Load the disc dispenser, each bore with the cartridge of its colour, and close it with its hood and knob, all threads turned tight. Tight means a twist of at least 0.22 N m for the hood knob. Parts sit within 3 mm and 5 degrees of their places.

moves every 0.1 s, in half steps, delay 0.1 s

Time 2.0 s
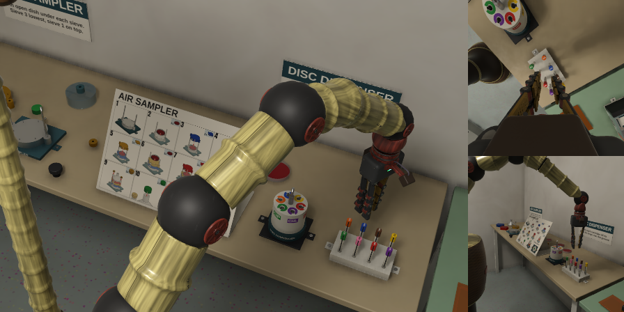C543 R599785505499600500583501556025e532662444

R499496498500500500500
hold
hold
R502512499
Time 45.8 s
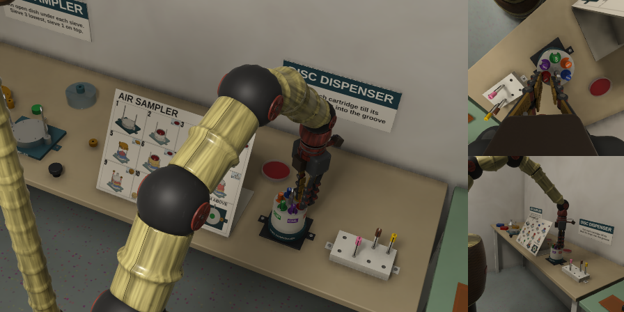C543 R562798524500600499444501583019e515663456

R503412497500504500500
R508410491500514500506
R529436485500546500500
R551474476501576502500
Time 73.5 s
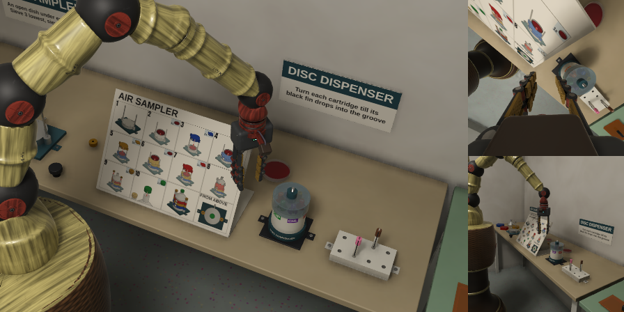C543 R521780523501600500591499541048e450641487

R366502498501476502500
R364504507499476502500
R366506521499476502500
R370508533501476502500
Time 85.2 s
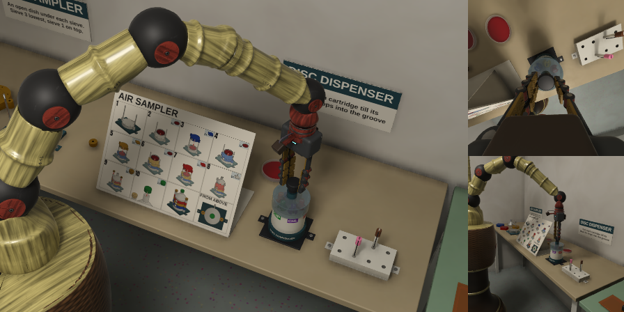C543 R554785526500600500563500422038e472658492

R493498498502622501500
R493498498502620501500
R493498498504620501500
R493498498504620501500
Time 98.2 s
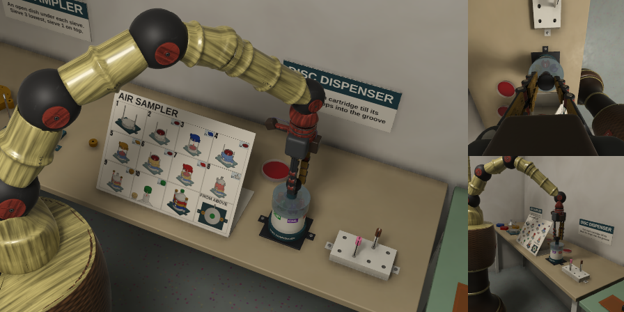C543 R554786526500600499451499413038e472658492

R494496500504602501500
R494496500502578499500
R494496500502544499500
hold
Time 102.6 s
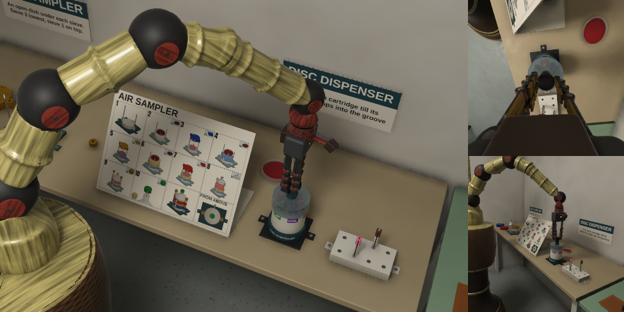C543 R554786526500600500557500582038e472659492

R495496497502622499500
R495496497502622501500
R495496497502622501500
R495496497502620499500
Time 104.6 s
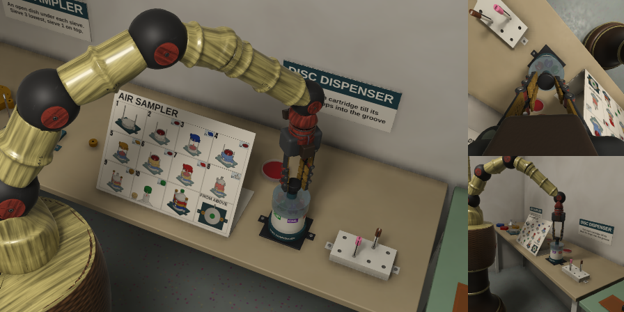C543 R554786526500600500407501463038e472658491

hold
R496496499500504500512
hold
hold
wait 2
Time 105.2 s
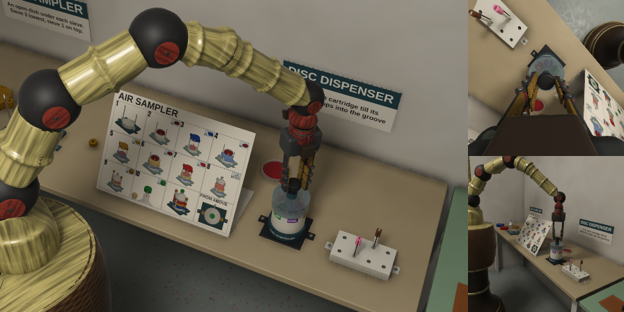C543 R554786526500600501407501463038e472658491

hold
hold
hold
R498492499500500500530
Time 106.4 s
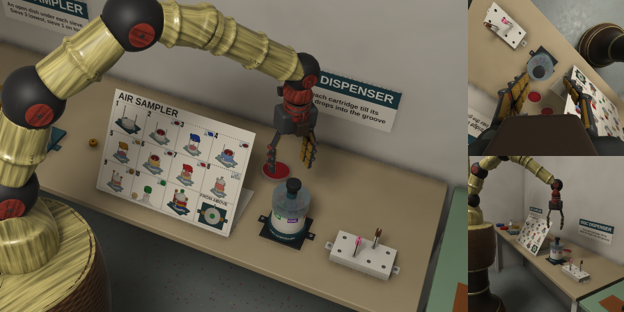C543 R547765523501600501407501464080e460645486

R477476492
hold
hold
R499498498
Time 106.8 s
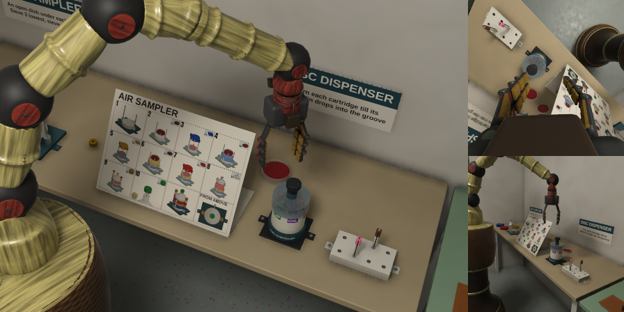C543 R542759521501600501407501464080e455641484

hold
hold
hold
R498496499
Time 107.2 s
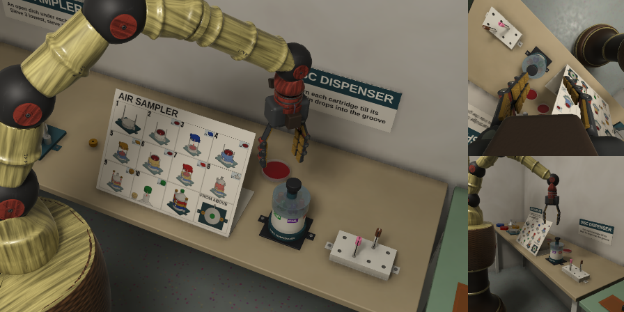C543 R542759521500600500407500464080e455641484

hold
hold
hold
hold
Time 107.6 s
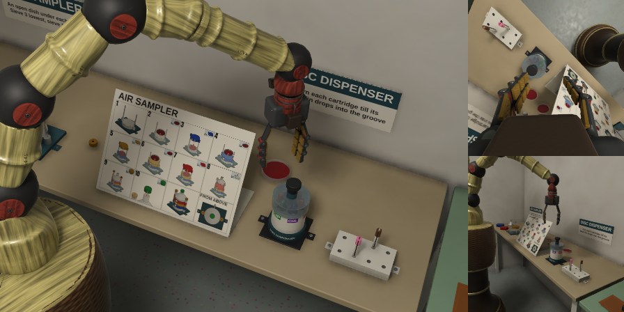C543 R542759521500600500407500464080e455641484

hold
hold
hold
hold
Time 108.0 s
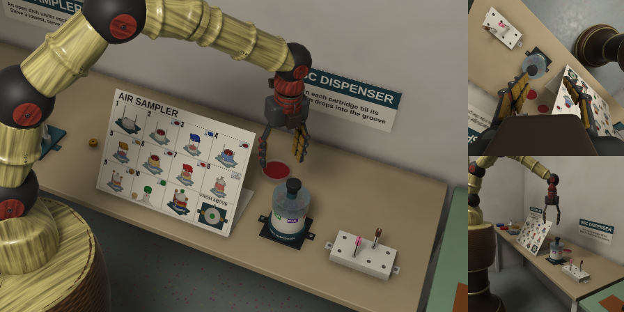C543 R542759521500600500407500464080e455641484

done
